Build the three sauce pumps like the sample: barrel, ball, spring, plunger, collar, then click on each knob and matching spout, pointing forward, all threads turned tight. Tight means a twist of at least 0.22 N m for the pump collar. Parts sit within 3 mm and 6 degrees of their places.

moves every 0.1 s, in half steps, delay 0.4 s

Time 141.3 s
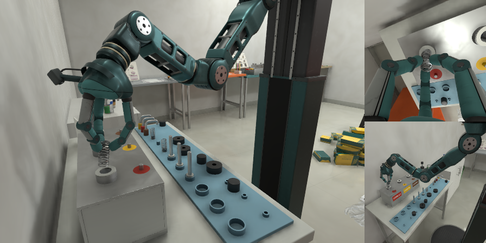C519 R460543344484598486539520590017t500486652i515509653m484509652e522517408

R502502501508500490500
R494502493516500483500
R486502488521500481500
R488504488521500481500
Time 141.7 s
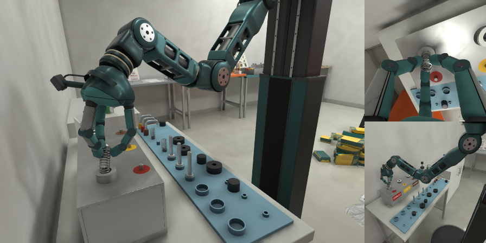C519 R461545344483598486540520590017t500486652i515509653m484509652e523518409

R491506490514500486500t500507497i491495496m508496497
R495510496505500493500t500508497i490494495m509495496
R500526500501500498500
R499538502t500506497i492495496m507496497
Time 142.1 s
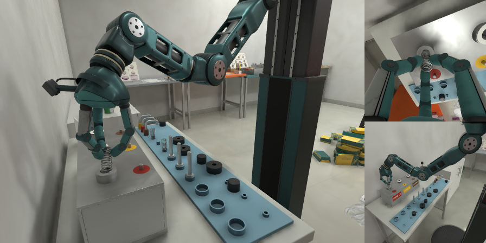C519 R460546343494600498541505591017t500486652i515509653m484509652e516508403

R500532500
R498514499
hold
hold
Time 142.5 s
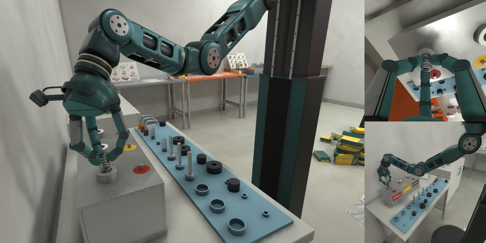C519 R459550343499600502541498591017t500486653i515509653m484509652e515505401

Rt500505498i494496497m505497498
Rt500502499i498499499m502499499
Rt500499500i501500500m499500500
Rt500499500i501501500m499501500
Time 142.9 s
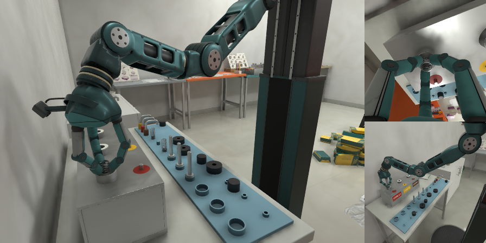C519 R459553343499600502541499591017t500486652i515509653m484509652e515506402

Rt500498500i501501500m498501500
Rt500498500i502501500m498501500
Rt500493500i504503500m495503500
Rt500490500i506504500m493504500
Rm495503501
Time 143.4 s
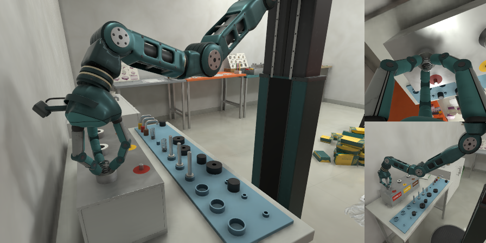C519 R459553343499600502541499591021t500484653i517510653m482510652e515506402

Rm499501501
hold
Rm501499500
hold
